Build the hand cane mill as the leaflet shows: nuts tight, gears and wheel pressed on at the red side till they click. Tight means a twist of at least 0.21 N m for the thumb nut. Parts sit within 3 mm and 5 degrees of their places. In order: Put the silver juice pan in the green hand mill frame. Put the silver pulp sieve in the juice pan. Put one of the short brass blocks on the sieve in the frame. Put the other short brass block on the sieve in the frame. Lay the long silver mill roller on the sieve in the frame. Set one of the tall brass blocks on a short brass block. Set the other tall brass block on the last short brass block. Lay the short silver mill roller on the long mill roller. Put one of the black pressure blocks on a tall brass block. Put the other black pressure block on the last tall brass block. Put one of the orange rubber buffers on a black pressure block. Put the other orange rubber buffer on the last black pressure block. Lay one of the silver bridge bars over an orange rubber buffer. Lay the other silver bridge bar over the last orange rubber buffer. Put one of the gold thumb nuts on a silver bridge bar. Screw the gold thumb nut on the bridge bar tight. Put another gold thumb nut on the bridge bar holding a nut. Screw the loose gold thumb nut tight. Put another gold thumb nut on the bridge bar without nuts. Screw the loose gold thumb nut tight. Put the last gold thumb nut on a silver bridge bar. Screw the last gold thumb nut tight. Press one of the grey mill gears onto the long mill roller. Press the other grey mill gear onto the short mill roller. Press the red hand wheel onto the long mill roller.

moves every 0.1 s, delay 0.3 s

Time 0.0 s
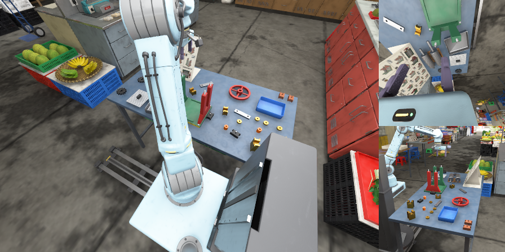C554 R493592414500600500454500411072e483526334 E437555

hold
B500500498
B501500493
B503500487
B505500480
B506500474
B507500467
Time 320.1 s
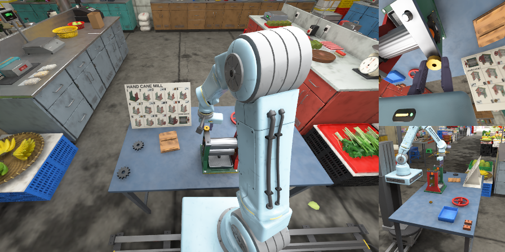C549 R518636363500600500403500523027e529528305 E500549

R506499504500558500500
R506499502500558500500
R506499501500558500500
R507499499500558500500e480505496
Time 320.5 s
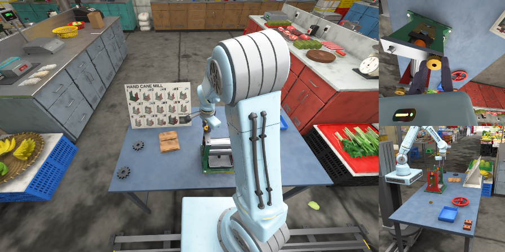C549 R520636365500600499455501589027e523529305 E500549

R506499498500558500500e478506496
R506499497500558499500e480505496
R505499495500559499500e480506495
R504499495500558500500e478507494
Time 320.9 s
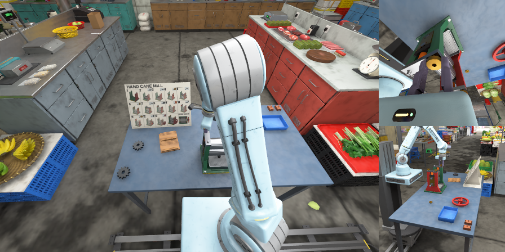C549 R523636365500600499539501592027e516531304 E500549

R502499494500557500500
R501499493500557500500
R500499494500554500500
R499499494500547499500
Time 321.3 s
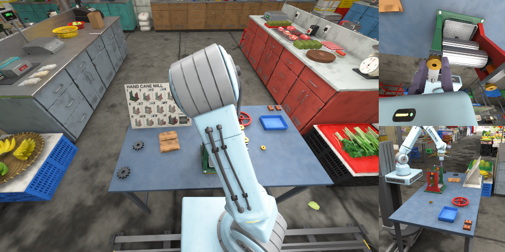C549 R525636363499600499596501529027e506534303 E500549

R499499496500532499500e476513496
R500499498500514500500e486508498
hold
R501499500500501500500
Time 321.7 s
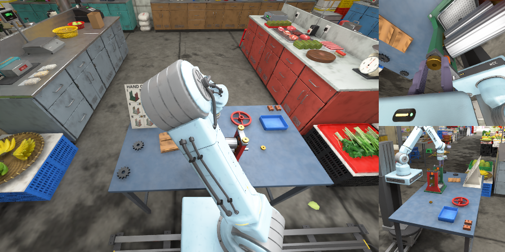C549 R525636360499600499590500457027e495539300 E500549

R501499500500501500515
R501499500500501500513
hold
hold
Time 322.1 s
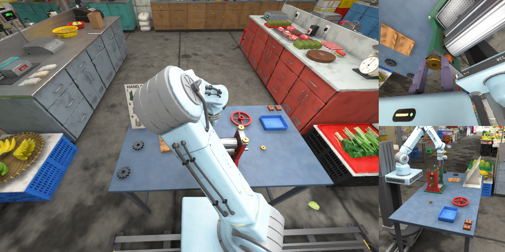C549 R524636360499600499587500452027e492541300 E500549

hold
R501501501500489500500
R504501503500473500500
R505500506500458500500
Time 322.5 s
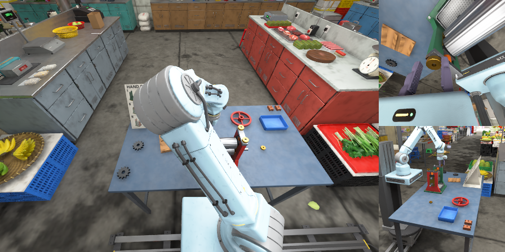C549 R525636360499600500587500451040e492541300 E500549

R503499508500448500500
R499500509500443500500
R497500509500442500500
R495499508500442500500
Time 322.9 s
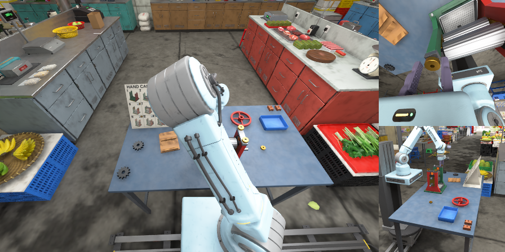C549 R526636362499600499600500495040e498538302 E500549

R494499507500442500500
R492500505500442500500
R491500504500442500500
R491500502500447500500
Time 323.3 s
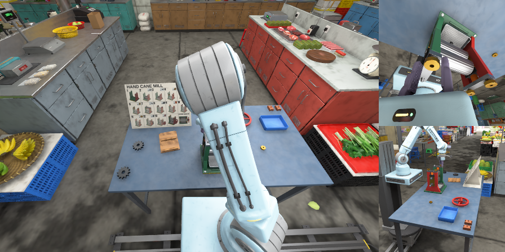C549 R525636366500600499568500573040e509534304 E500549

R493500500499454500500
R495500500499469500500
R498500500500486500500
hold
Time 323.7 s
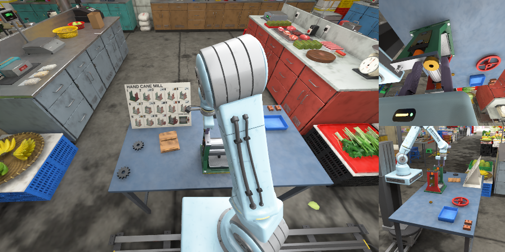C549 R521636367500600500493500600040e517531305 E500549

hold
hold
R501500497
R501500495500501500478
R501500496
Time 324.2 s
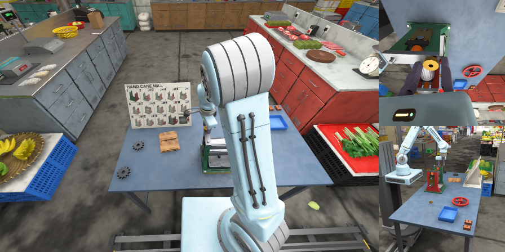C549 R520636367501600500472500596040e519531306 E500549

hold
hold
hold
hold
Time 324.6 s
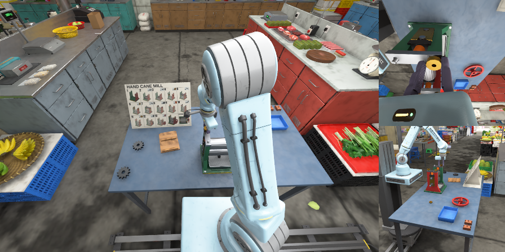C549 R520636366501600500473500596028e519530305 E500549

R500500501500502500500
R502500501500517500500
R504500501500533500500
R505500501500541500500
R505500500500540500500
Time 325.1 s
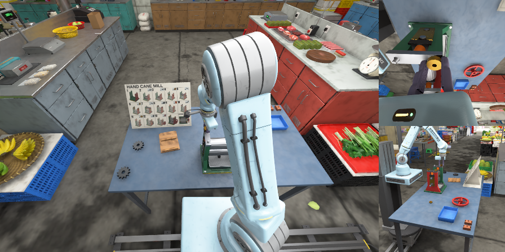C549 R521636365501600500474501596027e519530305 E500549

R503500499500525500500
R501500499500509500500
hold
hold
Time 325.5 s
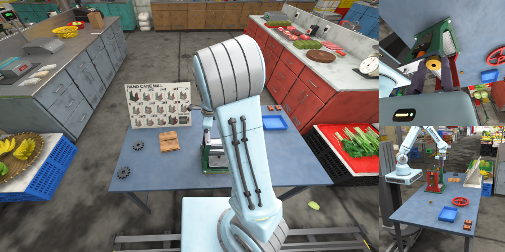C549 R522636366500600499525500597030e515531305 E500549

R500500500500500500515
R500500500500500500508
hold
hold
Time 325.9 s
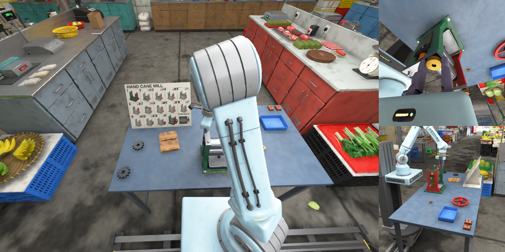C549 R523636366500600499533500595029e514532304 E500549

R500500500
R500500502
R501500502
hold
hold
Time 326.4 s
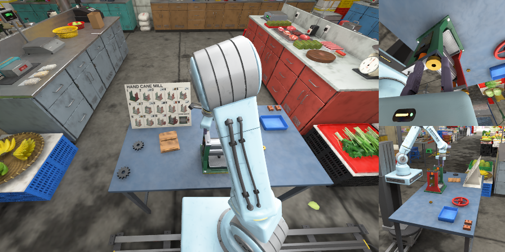C549 R523636366500600499533500595037e514532304 E500549

hold
R500487501
R501475500500500500505
R508469500500495500500
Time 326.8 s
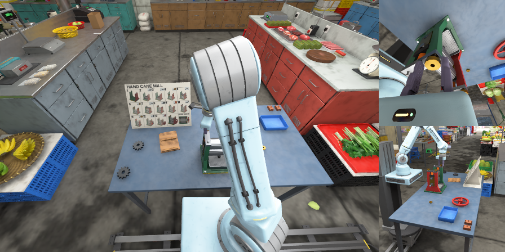C549 R523636366500600499533500595037e514532305 E500549

R519472501500489500500
R538482502500482500500
R554492501500475500500
R562500502500470500500
